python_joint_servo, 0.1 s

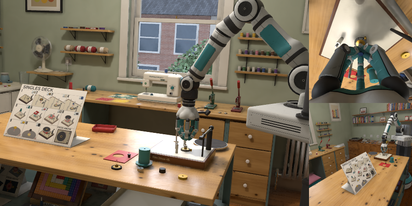R joints -16 38 111 0 31 -84, 534 141 105, 0 0 -100, -18 98 0, 9, tips 0 -13 146, 13 -4 146, 7 11 146, -7 10 145, -11 -4 145. Torso joints 781. Base. Camera -570 1277 538, 75 -63 -17, -64 -77 5
arm.servo_j([-0.286, 0.662, 1.932, 0.005, 0.545, -1.469])
arm.gripper.move(0.009)
arm.move_thumb(0.000, -0.013, 0.146)
arm.move_index(0.013, -0.004, 0.146)
arm.move_middle(0.007, 0.011, 0.146)
arm.move_ring(-0.007, 0.010, 0.145)
arm.move_little(-0.011, -0.004, 0.145)
torso.move(0.781)
base.move(0.000, 0.000, 0.000)

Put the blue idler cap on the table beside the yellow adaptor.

arm.servo_j([-0.286, 0.591, 1.947, 0.005, 0.600, -1.468])
arm.gripper.move(0.012)
arm.move_thumb(0.000, 0.009, 0.131)
arm.move_index(-0.017, 0.006, 0.123)
arm.move_middle(-0.007, -0.016, 0.123)
arm.move_ring(0.010, -0.013, 0.124)
arm.move_little(0.014, 0.007, 0.124)
